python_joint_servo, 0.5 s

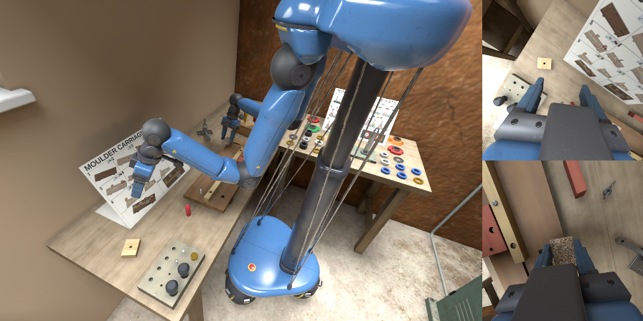R joints 6 -2 101 20 -98 -87, 434 -179 88, 4 33 -94, 99 -11 1, 44. L joints 33 8 122 4 -108 -8, 452 441 262, 34 15 -93, 40 -92 0, 72. Torso joints 785. Base. Camera -20 810 814, 26 -73 -63, -92 -40 8
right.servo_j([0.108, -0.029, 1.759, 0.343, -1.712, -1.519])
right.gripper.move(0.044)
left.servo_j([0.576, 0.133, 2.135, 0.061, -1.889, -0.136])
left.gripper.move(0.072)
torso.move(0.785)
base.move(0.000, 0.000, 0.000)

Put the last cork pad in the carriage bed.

right.servo_j([0.189, -0.109, 1.798, 0.352, -1.747, -1.721])
right.gripper.move(0.034)
left.servo_j([0.576, 0.132, 2.136, 0.061, -1.889, -0.136])
